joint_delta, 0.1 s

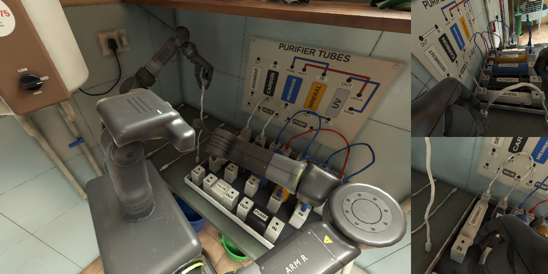R joints 122 13 -89 118 -104 68 -73, 349 130 1058, -9 34 -94, 97 26 0, 30, tips 15 24 125, 24 69 125, 6 70 125, -10 40 66, -21 39 60. L joints 130 59 -91 58 129 -102 -22, 465 395 1208, -22 -25 -94, -73 68 -1, 2, tips 16 -36 124, 17 -60 126, 7 -45 63, -10 -43 56, -22 -42 51. Torso joints 239. Base. Camera 28 -249 1569, 43 63 -65, 82 -57 0

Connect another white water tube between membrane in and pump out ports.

R505500505499506503498499t500500500i500500500m500500500r500500499l500500500 L548532484516540482612498t502485495i501516494m500500500r500500500l501500500 T497 B500500500
